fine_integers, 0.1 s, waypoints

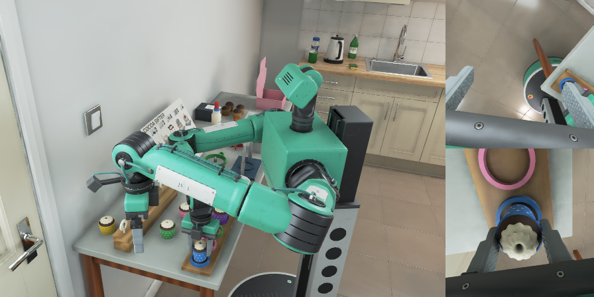R 413 214 67, 0 1 -100, -92 40 0, 49. L 570 434 343, 0 0 -100, 0 -100 0, 110. Camera 483 1141 930, -12 -88 -47, -99 12 4
41320,21410,6693,-17162,26228,103,4900,56987,43429,34327,31395,10,-41,11000

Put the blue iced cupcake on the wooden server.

41361,21345,5318,-17107,26241,27,4777,57005,43438,34314,31394,-18,-41,11000
